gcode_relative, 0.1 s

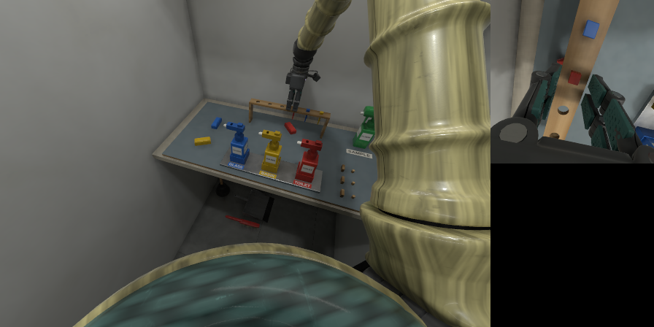R 832 -405 158, 0 0 -100, -84 54 0, 40. Camera 126 -18 643, 63 -14 -76, -22 -97 0

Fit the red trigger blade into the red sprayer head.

G91 G1 X0.1 Y0.1 Z-0.7
